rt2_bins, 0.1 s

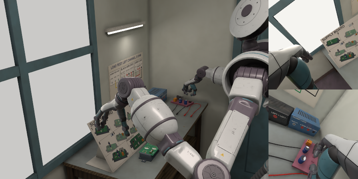R 670 -718 87, -2 0 -100, 96 -27 -2, 13, tips 24 35 133, 26 82 135, 9 54 93. L 560 506 342, 0 0 -100, -100 0 0, 119, tips 21 14 152, 30 -130 154, 6 -130 154. Base. Camera -128 1399 905, 51 -80 -32, -85 -53 -3

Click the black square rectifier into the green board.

0 129 123 120 128 128 128 226 128 128 128 128 128 128 128 128 128 128 128 128 128 128 128 0 128 128 128 128 128 128 128 128 128 128 128 128
